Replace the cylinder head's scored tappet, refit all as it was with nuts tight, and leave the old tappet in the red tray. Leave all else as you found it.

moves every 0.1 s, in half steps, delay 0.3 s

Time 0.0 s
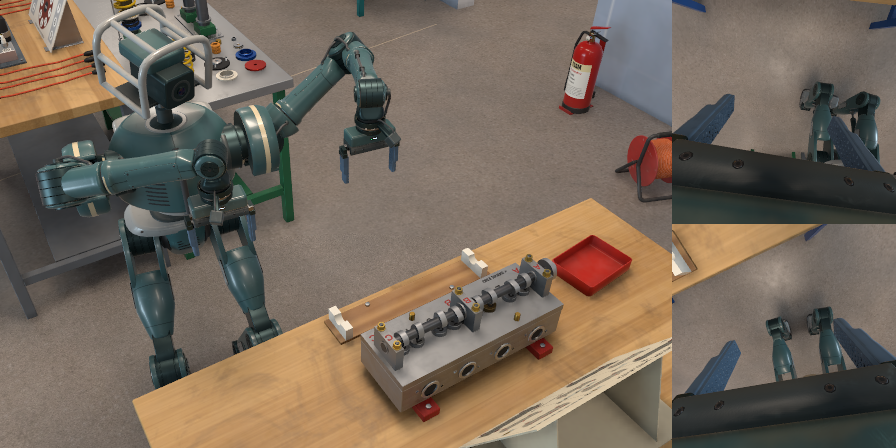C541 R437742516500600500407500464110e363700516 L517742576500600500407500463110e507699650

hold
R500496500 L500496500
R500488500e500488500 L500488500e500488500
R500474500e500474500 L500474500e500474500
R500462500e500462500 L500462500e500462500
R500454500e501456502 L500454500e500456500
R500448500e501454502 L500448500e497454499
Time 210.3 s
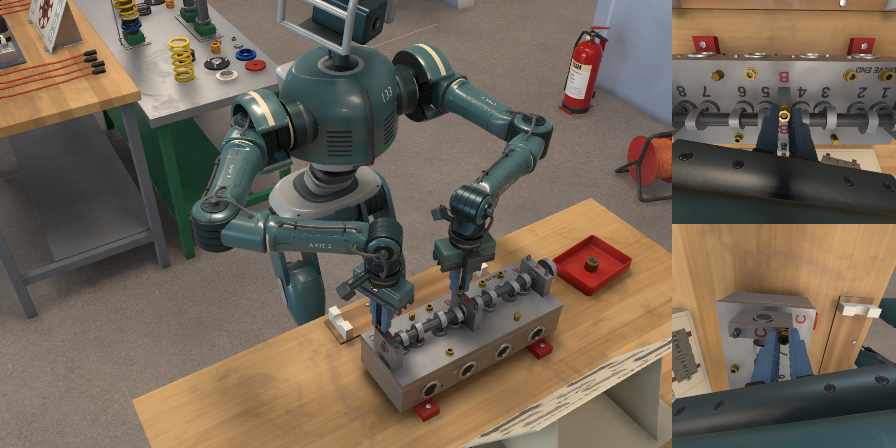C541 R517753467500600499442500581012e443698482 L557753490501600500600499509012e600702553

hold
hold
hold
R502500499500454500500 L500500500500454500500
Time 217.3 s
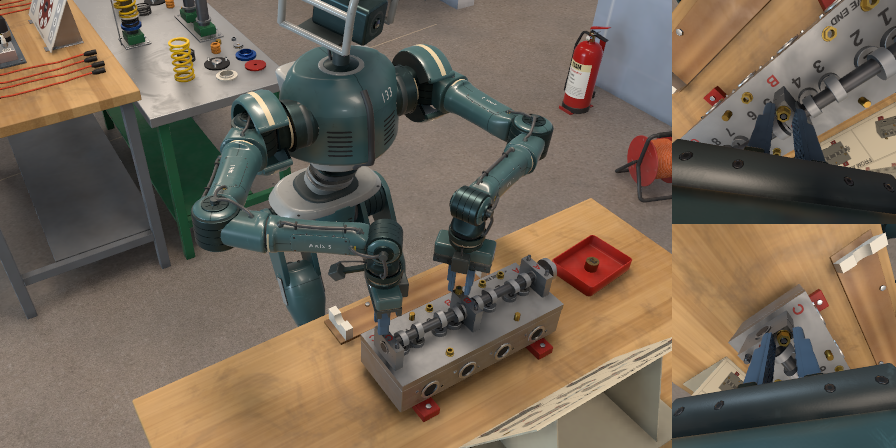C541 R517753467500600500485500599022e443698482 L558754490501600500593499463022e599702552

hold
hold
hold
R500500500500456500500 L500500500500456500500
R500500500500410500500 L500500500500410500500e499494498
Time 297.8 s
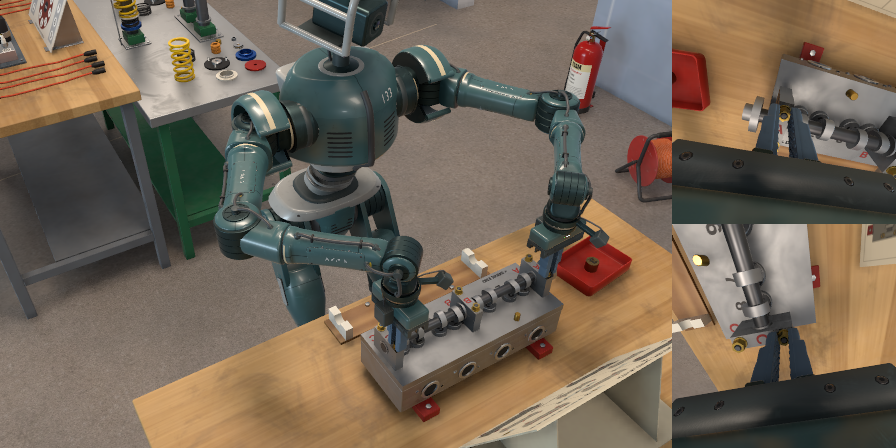C541 R523753455500600500533500406012e453702481 L605754502501600500406501466012e620701575

R500502500502608499500 L500502500500608500500
R500502500502608499500 L500502500500608500500
R500502500500610500500e499500498 L500502500500610500500
R500502500500608500500 L500502500500608500500
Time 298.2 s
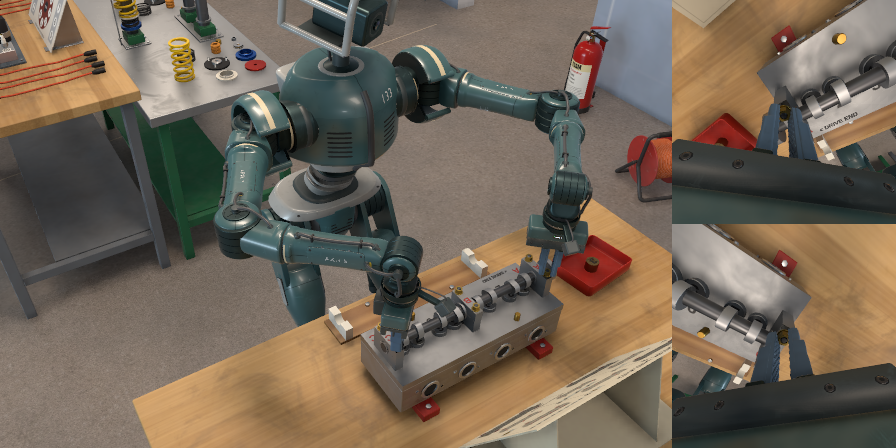C541 R523753455500600500454500411012e453702481 L605754502501600500410501544012e620701575

R500502500500610500500e499502498 L500502500500610500500e500496500
R500502500500610500500 L500502500500610500500
R501502502502608499500e500496500 L500502500500610500500e500502500
R501502502502608499500 L500502500500608500500
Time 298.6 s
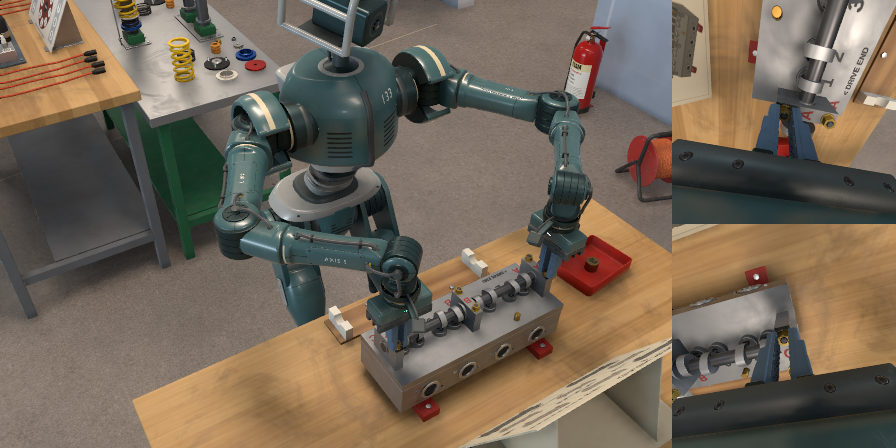C541 R523753455500600499404500473012e453702481 L605754502501600500471500596012e620701576

R501502502500610500500 L500502500500610500500
R501502502501610502500e500506500 L500502500500610500500e499496498
R501502502503610501500 L500502500500610500500
R501502502502608499500e500498500 L500502500500608500500e500502500
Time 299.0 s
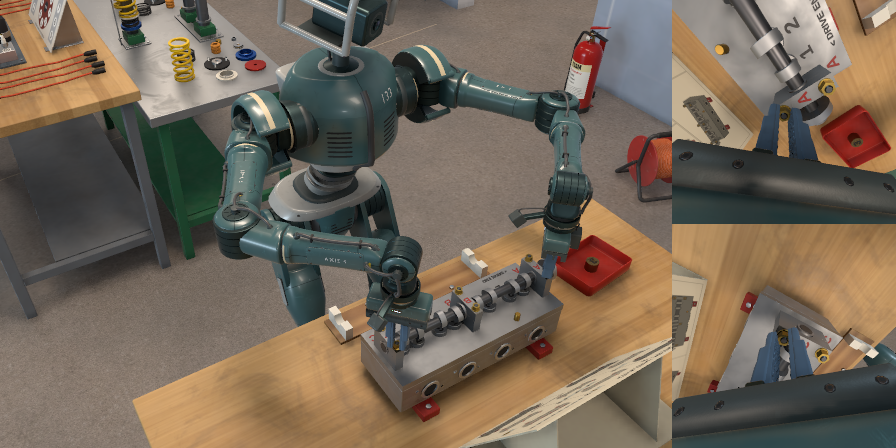C541 R523753455500600499414500551012e453702481 L605754502500600500550500587012e620702576

R501502502500608500500 L500502500500610500500
R500502500500602500510 L500502500500602500510
R500502500500566500500 L500502500500564500500
R500500500500524500500 L500502500500524500500
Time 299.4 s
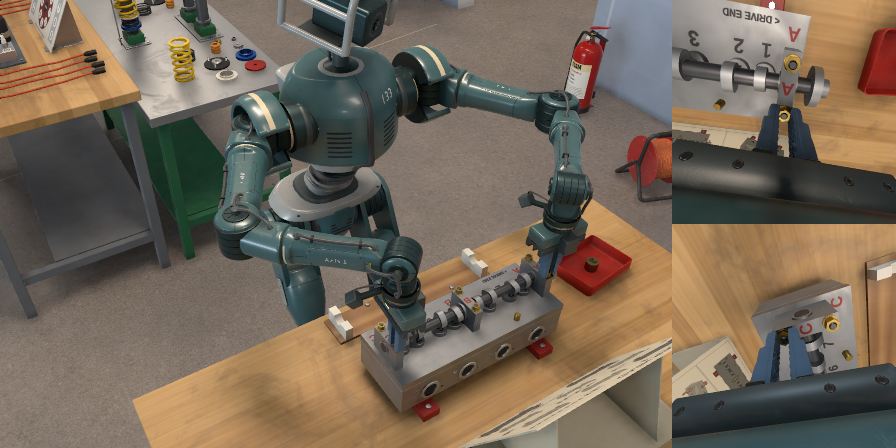C541 R523753455500600500478500598012e453702481 L605754502500600500597499523012e620701575

L500498500
hold
hold
hold
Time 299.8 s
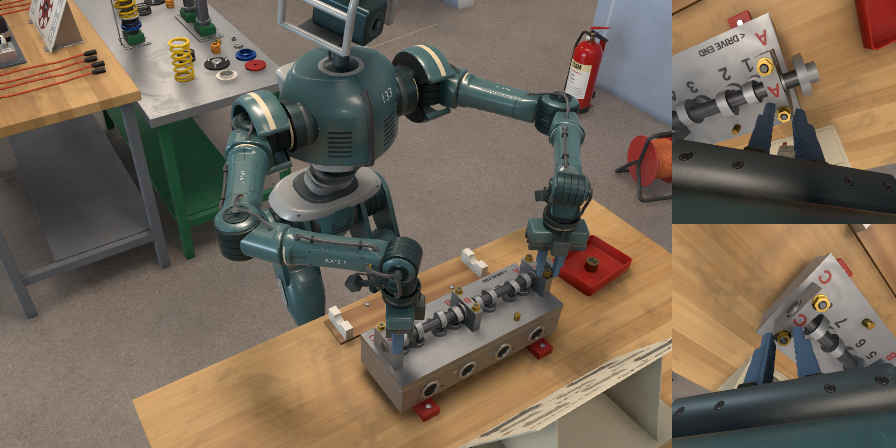C541 R523754456500600500507500600022e453703481 L605754502501600500600500494022e620702575

R502500499500456500500e500502500 L500500500500454500500e500492500
R500500500500410500500e499496498 L500500500500410500500
R500500500500392500500 L500498500500394500500
R500498500500392500500 L500500500500392500500
R500500500500392500500e499500498 L500502500500392500500
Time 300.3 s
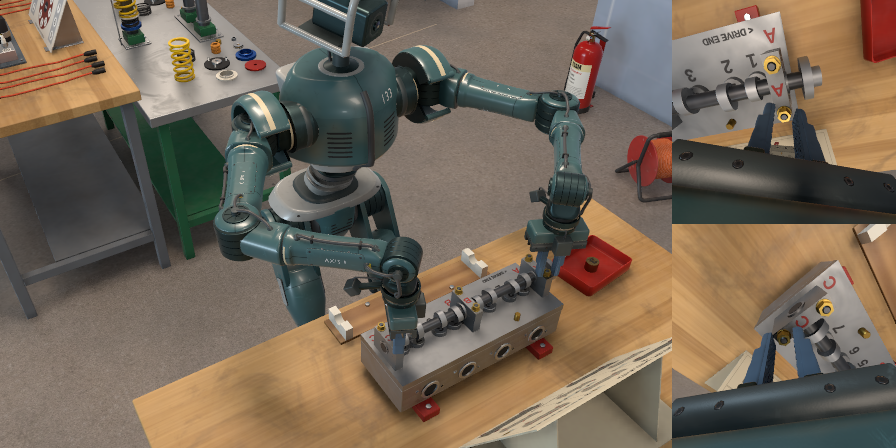C541 R523754456499600500475500597022e453702481 L605754502501600500596499526022e620701575

R502500499500394500500 L500500500500394500500
R500500500500392500500 L500500500500392500500e499496498
R500500500500392500500 L500500500500390500500
R500500500500392500500 L500500500500392500500
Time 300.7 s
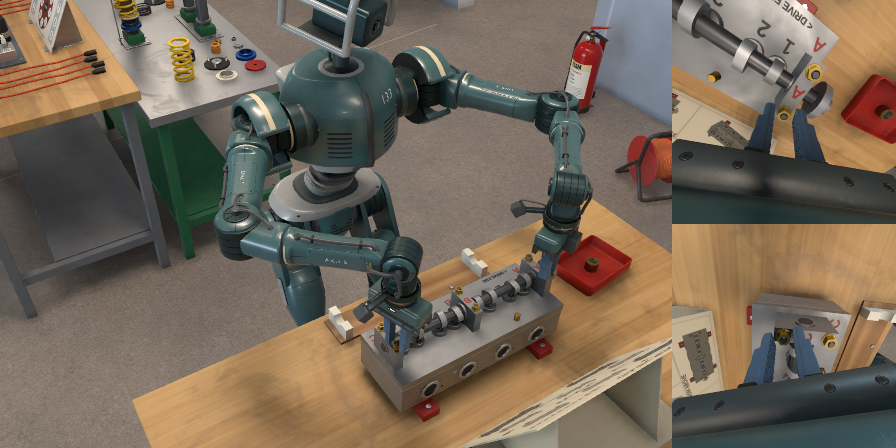C541 R523754455499600500413500550022e453702481 L605754502501600500548500587022e620702576

R500500500500390500500e499498498 L500500500500392500500e500500500
R500500500502392499500 L500500500500392500500
R500500500500394500500 L500500500500394500500
R500500500500392500500e499498498 L500500500501392502500e500498500
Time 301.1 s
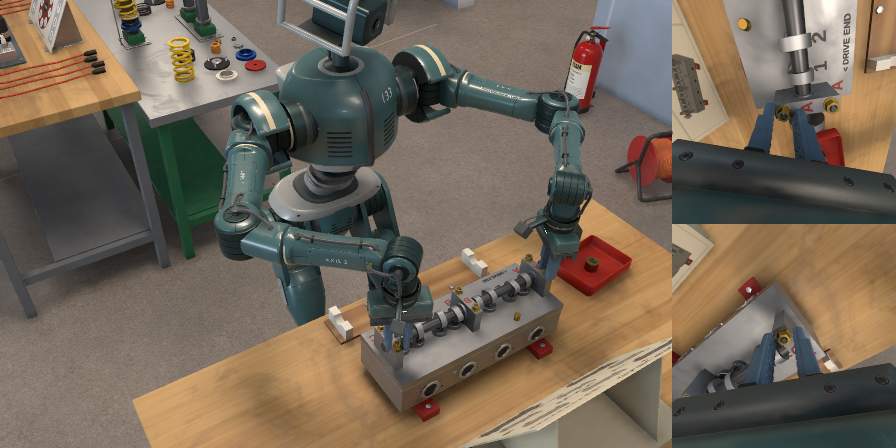C541 R523754456499600500404499471022e453702481 L605754502501600500469500595022e620701576

R500500500500392500500 L500500500500392500500
R500500500500394500500 L500500500500392500500
R500500500500394500500e499498498 L500500500500392500500e500498500
R500500500499392498500 L500500500500392500500
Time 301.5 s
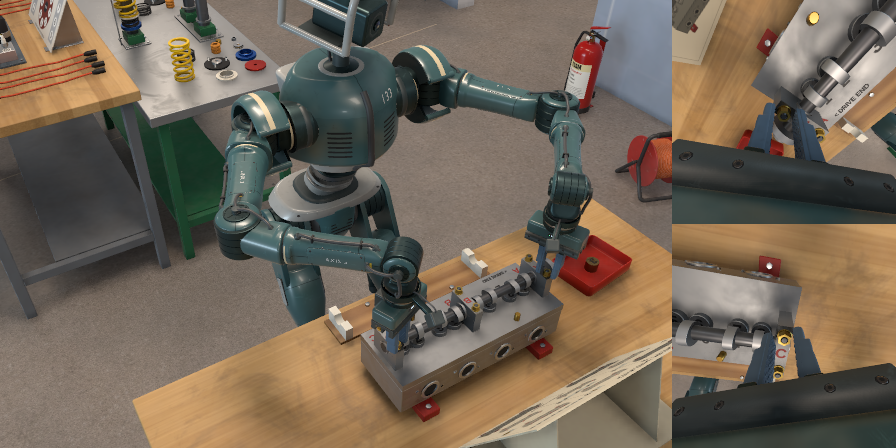C541 R523753455499600500455500411022e453702481 L605754502501600500410501544022e620701576

R500500500499392498500 L500500500500394500500
R500500500500392500500e500506500 L498500501501394502500e499498498
R500500500500392500500e502494499 L500500500500392500500e499494498
R500500500500392500500 L500500500500392500500
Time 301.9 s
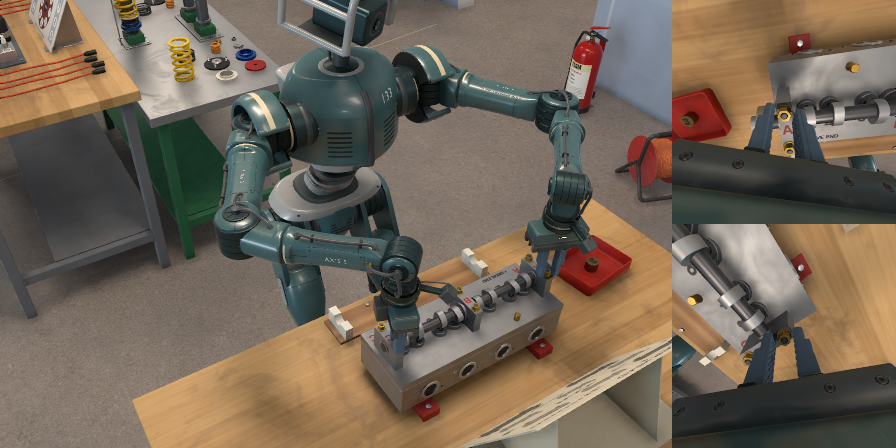C541 R523754456500600500532500405022e453702481 L605754502501600500406501466022e620701576

R500498500500392500500 L500500500500392500500
R500502500500394500500 L500500500500394500500
R500500500499392498500e499504498 L500500500500392500500e500496500
R500500500499392498500e498494501 L500500500500390500500e500494500
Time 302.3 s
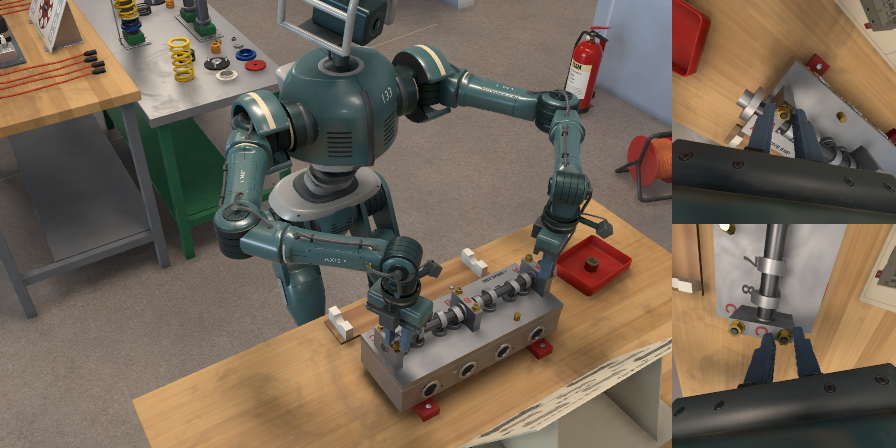C541 R523753456500600500591501458022e453702481 L605754502501600500459501409022e620701575

R500498500500398500500 L500498500500398500500
R500500500500438500500 L500498500500438500500
R500502500500476500500
L500502500500496500500
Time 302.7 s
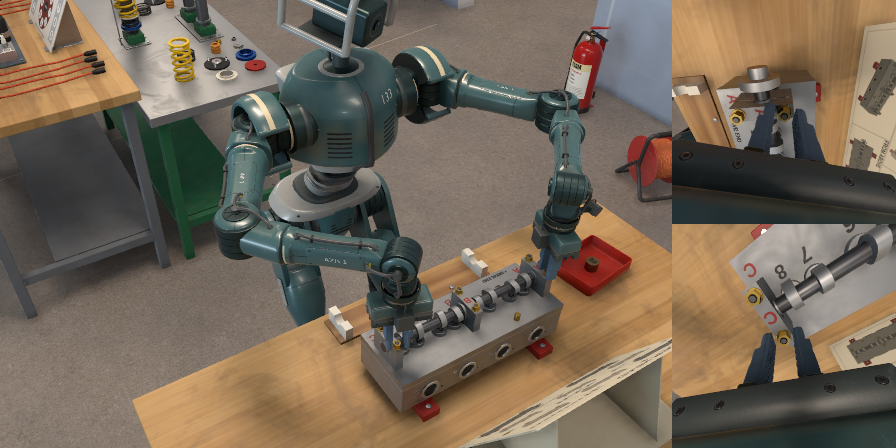C541 R523753455500600500594500534022e453701481 L605754502501600500536500407022e620701575

R500500500500500500478 L500502500500500500478
L500500500
hold
hold
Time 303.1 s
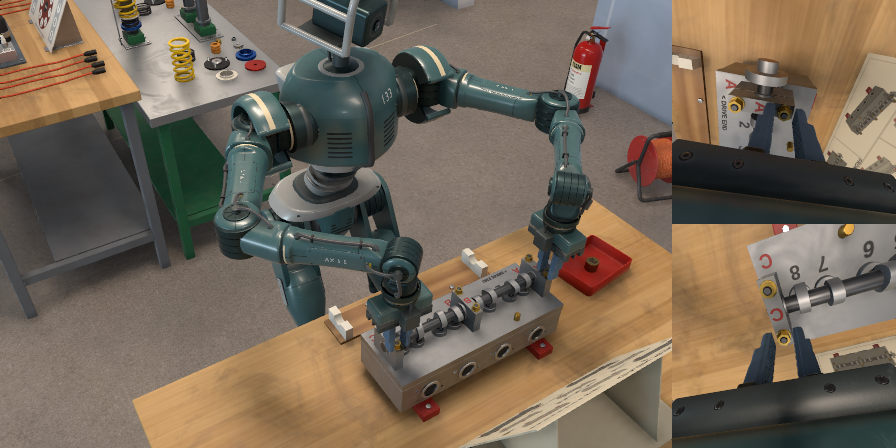C541 R523754455500600500590500544022e453702481 L605754502501600500546500411022e620701575

hold
hold
R500500500500544500500 L500500500500542500500
R500500500500586500500 L500500500500586500500
R500500500500602500500e499504498 L500500500500602500500e501496502
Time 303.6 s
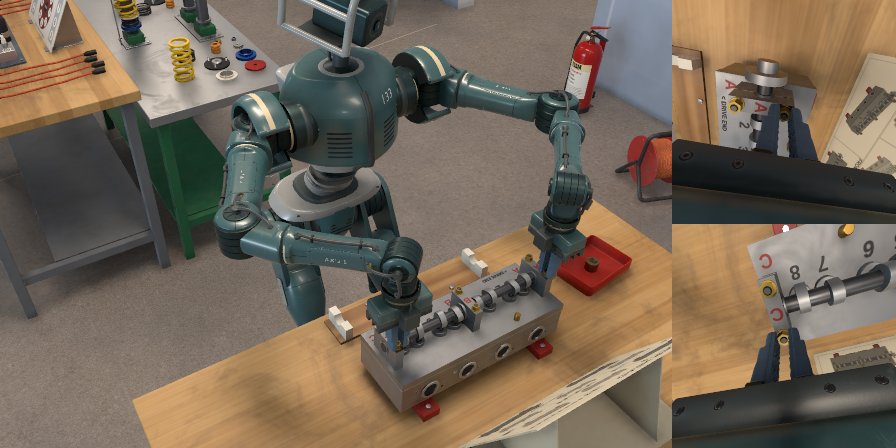C541 R523754455500600500590500544012e453702481 L605754502501600501545500411012e620701575

R500500500500602500500e499494498 L500500500500602500500
R500500500501604502500 L500500500500604500500
R500500500501604502500 L500500500500604500500
R500500500500604500500 L500500500500604500500
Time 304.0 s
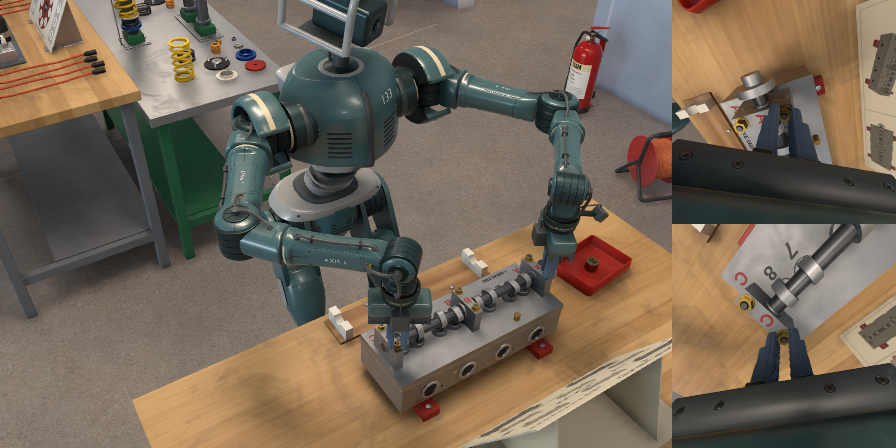C541 R523754455500600500597500476012e453702481 L605754502501600500478501403012e620700575

R500500500500602500500e499498498 L500500500500602500500
R500500500500604500500 L500500500501602502500
R500500500501604502500e499500498 L500500500501602502500e500496500
R500500500501602502500 L500500500500604500500
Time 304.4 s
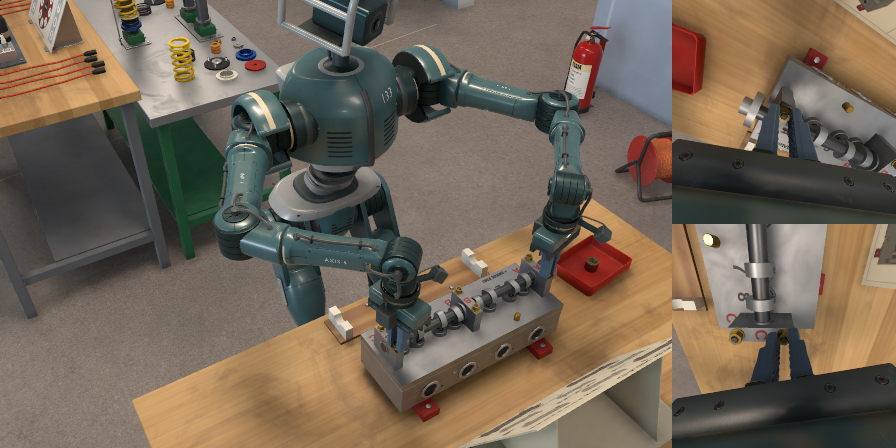C541 R523754455500600500553500415012e453702481 L605754502501600500416501446012e620701575

R500500500500604500500 L500500500500604500500
R500500500500602500500e499498498 L500500500500602500500
R500500500500604500500 L500500500500604500500
R500500500500604500500e499500498 L500500500500604500500e501496502
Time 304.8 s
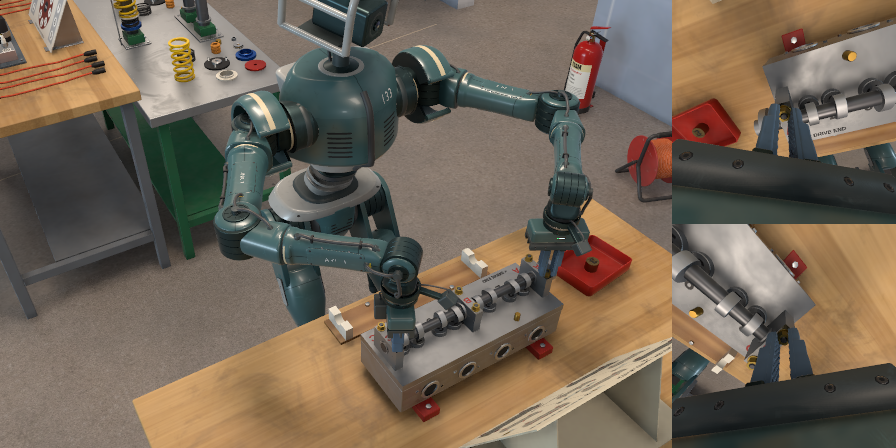C541 R523754455500600500479500402012e453702481 L605754502501600500402500519012e620701575

R500500500500602500500 L500500500500602500500
R500500500500604500500e502498499 L500500500500604500500
R500500500500602500500 L500500500500602500500
R500500500500602500500 L500500500500604500500
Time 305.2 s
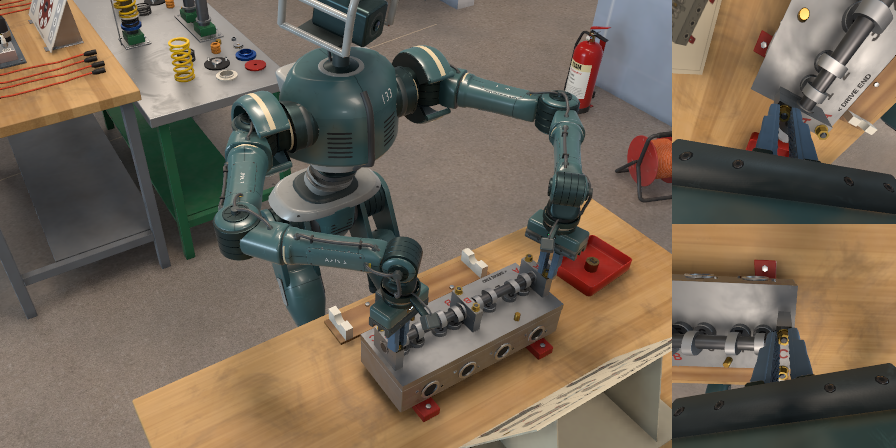C541 R523754455500600500422500437012e453702481 L605754502501600500436500577012e620701575

R500500500500604500500e502498499 L500500500500604500500e502504499
R500500500500604500500 L500500500500604500500
R500500500502596499500e499500498 L500500500500596500500e500496500
R500500500502564499500 L500500500500562500500
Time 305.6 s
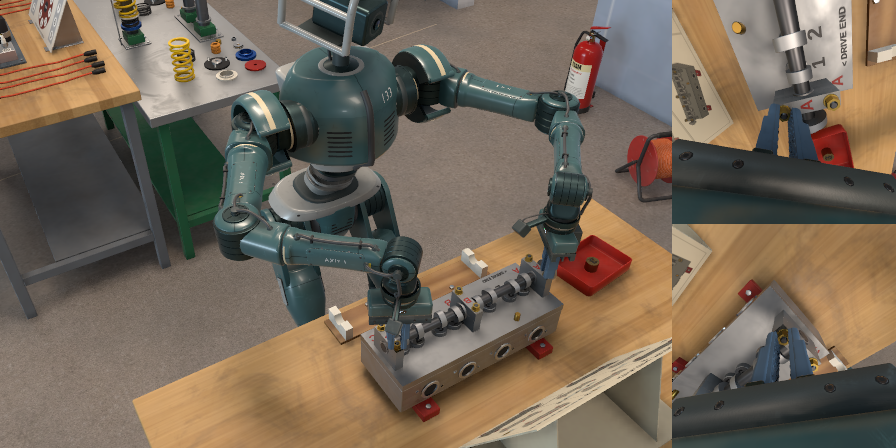C541 R523754455500600499402500518012e453702481 L605754502501600500517500599012e620701575

L500500500501524502500
hold
L500500500500502500500
R500500500500502500513 L500500500500502500513
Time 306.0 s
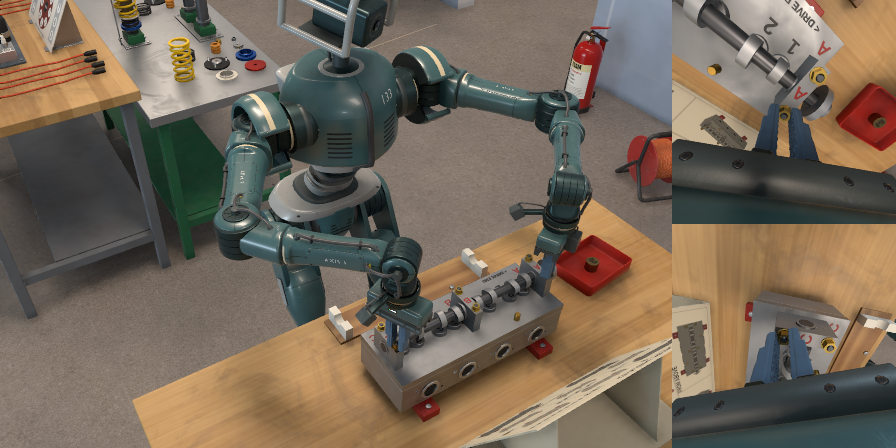C541 R523754456500600500420500560013e453702481 L605754502500600500558499581013e620701575

hold
hold
hold
hold
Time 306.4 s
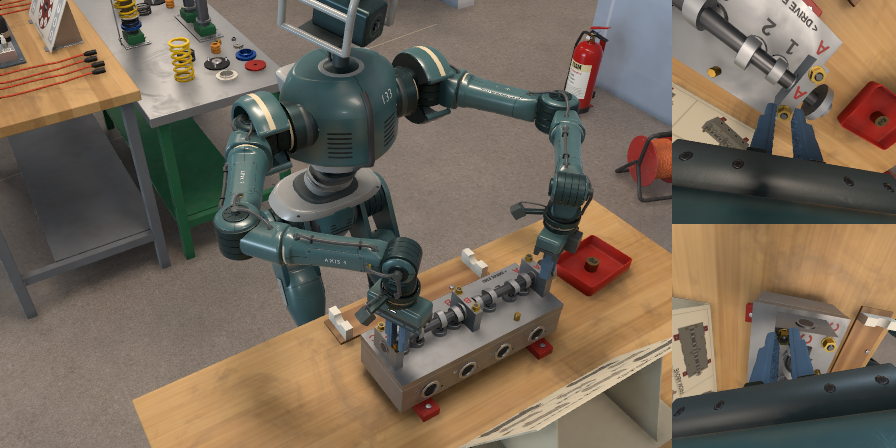C541 R523754455500600500420500560023e453702481 L605754502500600501559499581026e620701575

hold
R500486500500488500500 L498484501
R500470500500476500500 L498468501
R498460505500468500500 L498460505
R493460511500462500500 L495462510
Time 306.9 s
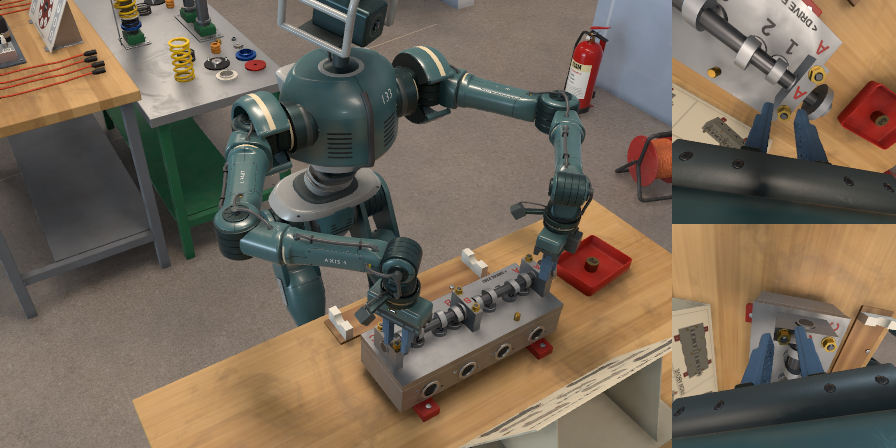C541 R523753455500600500418500558026e453702481 L605753502500600501559499581026e620701575

R484468521500458500500 L491470522
R475478531500454500500 L486478537
R463480550500440500500e450490504 L477480558
R452478565500426500500e443486506 L470478573
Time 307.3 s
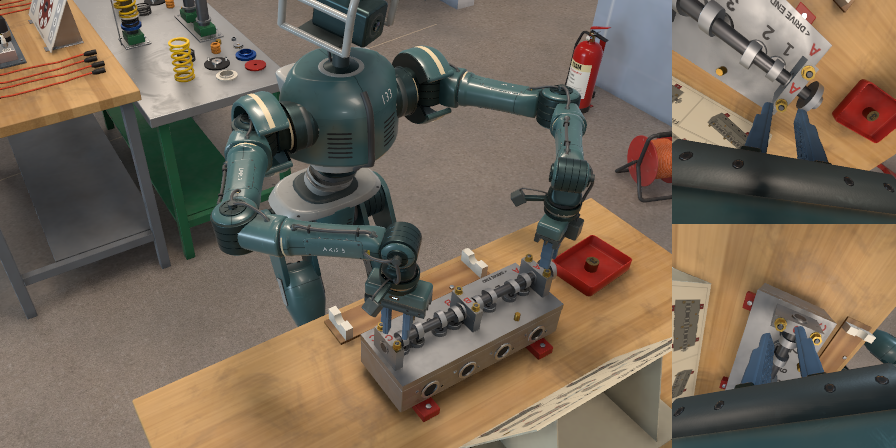C541 R522745458500600500406500534026e451699481 L604745504500600500559500581026e621698577

R444476574500414500500 L464476586e524488564
R441478577501410502500 L463478590500500500500
R444476574501412502500 L464476588
R447478571501418502500 L467478583
